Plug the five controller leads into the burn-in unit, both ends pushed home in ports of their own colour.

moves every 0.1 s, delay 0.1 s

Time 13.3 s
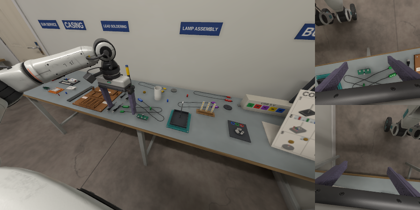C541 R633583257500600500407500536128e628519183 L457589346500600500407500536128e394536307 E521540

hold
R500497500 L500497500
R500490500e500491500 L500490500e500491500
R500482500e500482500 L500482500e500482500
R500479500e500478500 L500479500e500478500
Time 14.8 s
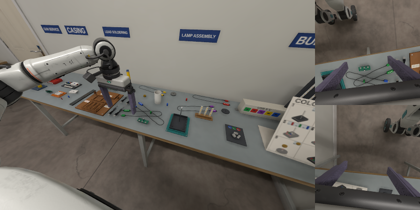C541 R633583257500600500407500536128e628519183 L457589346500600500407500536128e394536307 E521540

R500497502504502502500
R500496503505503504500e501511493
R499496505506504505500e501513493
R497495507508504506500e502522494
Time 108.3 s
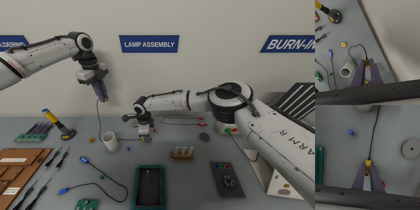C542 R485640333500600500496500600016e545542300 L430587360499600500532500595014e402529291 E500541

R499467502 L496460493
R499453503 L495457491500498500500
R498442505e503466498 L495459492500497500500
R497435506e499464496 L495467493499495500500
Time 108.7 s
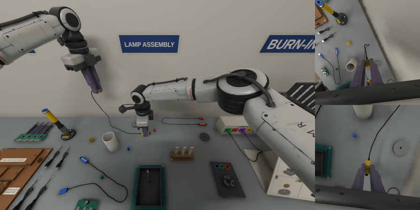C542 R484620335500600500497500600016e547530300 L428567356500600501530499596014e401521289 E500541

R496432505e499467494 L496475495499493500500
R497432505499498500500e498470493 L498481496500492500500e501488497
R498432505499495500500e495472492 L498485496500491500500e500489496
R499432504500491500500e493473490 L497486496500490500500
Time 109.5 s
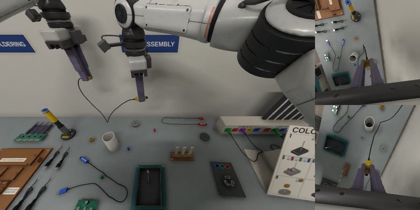C542 R487562337500600500470500595016e548505293 L428551350500600500494500600014e401510285 E500541

R547462489500472500500e545480495 L518476472500460500500e494475483
R555468486499469500500e555485494 L522474467499454500500e496475481
R560471484499469499500e556490491 L524473464499451500500e499472480
R562473484499468499500e555493488 L525473464499449499500e501472479
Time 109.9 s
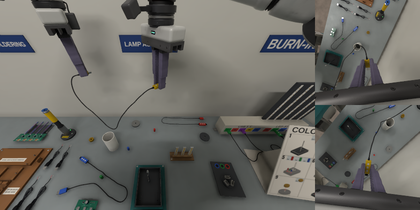C542 R509547331500600500431499573016e570498290 L437540337500600501434499575014e399498276 E500541

R562473484499468499500e551495484 L525474464499450499500e503476481
R561473484499468499500e547489475 L522476467499454499500e505480484
R560474484500468499500e541482467 L519479473499461500500e506483486
R556475485500470499500e535484467 L513485481499472500500e505487490
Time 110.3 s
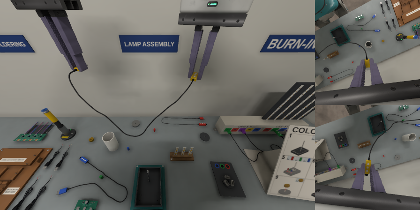C542 R533536325500600500407500537016e587495283 L445530324500600501403500522014e400490270 E500541

R549478487499474499500e527488471 L508491488500483500500
R536485491499481499500e517491478 L504496495500492500500
R522490495499488499500e510494484
R511495498500494499500e504496492
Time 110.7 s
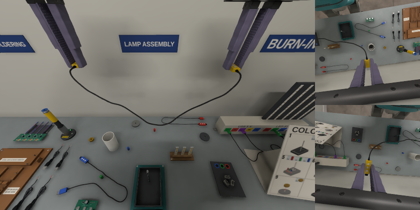C542 R552528320500600500400500504016e600489270 L449527319499600501400499500014e402486267 E500541

Re501498497 L499501500500500499500
hold
L500500500500500500500
hold
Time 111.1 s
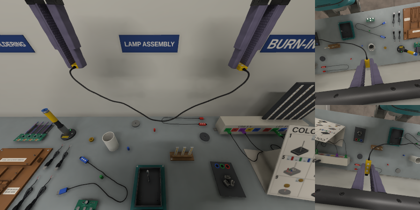C542 R553527319500600500400500501016e601488268 L448527319500600501400500500014e402487267 E500541

B499500501
B498500505
B496500512
B493500520
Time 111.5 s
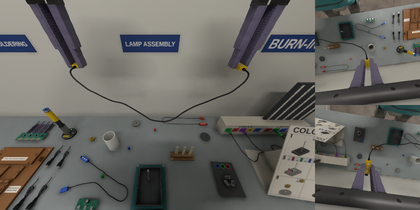C542 R553527319500600500400500501016e601488268 L448527319500600500400500500014e402486267 E500541

B490500528
L499499499 B487500535
R499500499500499500500 B485499541
L499500499 B483499548
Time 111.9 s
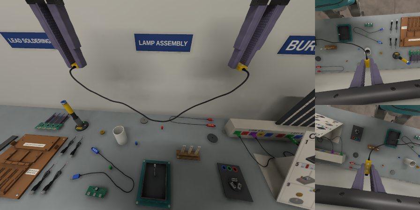C542 R553527319500600500400500500016e601488268 L448527319500600500400500500014e402486267 E500541

B481499554
R499499500 B479499559
R499499500 B477499564
B476498568
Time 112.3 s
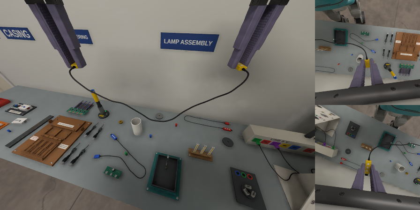C542 R553527319500600500400500500016e602488267 L448527319500600500400500500014e403487270 E500541

B475498572
R500500500 L500500500 B473498576
B472498579
L499499499 B472498581
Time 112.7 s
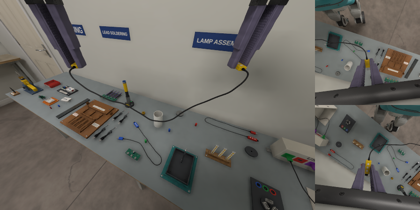C542 R553527320500600500400500500016e600488269 L448527319500600500400500500014e401487267 E500541

B471498582
B471498582
B471498582
B471498582
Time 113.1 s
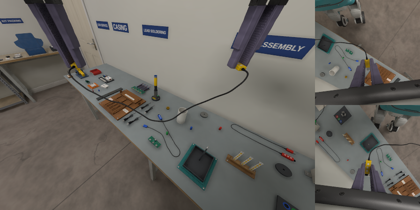C542 R553527320500600500400500500016e600488269 L448527319500600501400500500014e401487267 E500541

B471498581
B472498579
B473498576
B475498573
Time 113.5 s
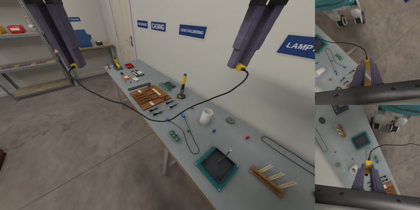C542 R553527320501600500400501500016e600488269 L448527319500600501400500500014e401487267 E500541

B476498569
B477498564
B479499559
L501500500 B481499554
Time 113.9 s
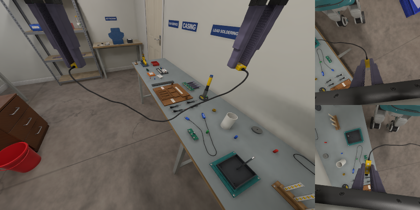C542 R553527320501600500400501500016e602488268 L448527319500600501400500500014e403487270 E500541

B483499548
R501500500 B485499542
B488500535
R501500500 B490500528
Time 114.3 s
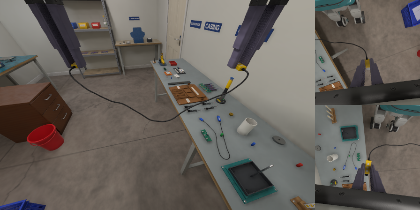C541 R553527319500600500400500500016e600488269 L448527319500600501400500500014e401487267 E500541

B493500520
L501500501 B496500513
R502501500 L502500501 B498500506
B496500498
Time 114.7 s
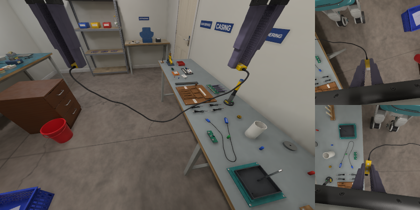C542 R553527319500600500400500500016e601488268 L448527319500600501400500500014e402487267 E500541

B489500488
R500499499 B479501477
B469501467
R501499497 L501499498 B460501458
